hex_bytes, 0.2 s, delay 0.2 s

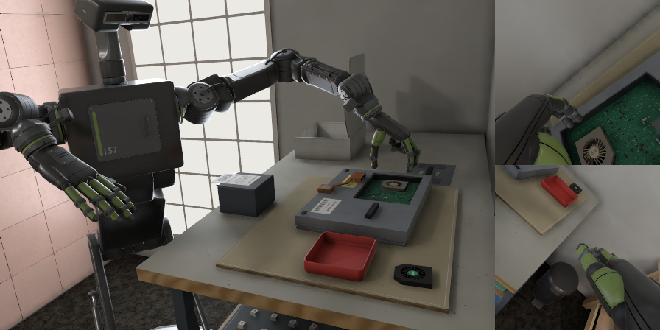R -321 286 706, -4 100 1, 94 4 -35, 29, tips 55 104 74, 27 143 97, 5 153 102, -17 145 98, -40 121 88. L 349 343 1044, -1 100 -1, -87 0 50, 72, tips 15 -3 125, 24 -90 126, 7 -90 126, -10 -41 66, -22 -39 60. Base. Camera 1290, -2 29 96, 100 8 0

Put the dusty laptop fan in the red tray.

800800800800800800B178008008008008008008008008008008008008008008007FE7F98218008008003EE800800800800800800800800800800800800800800800800800800
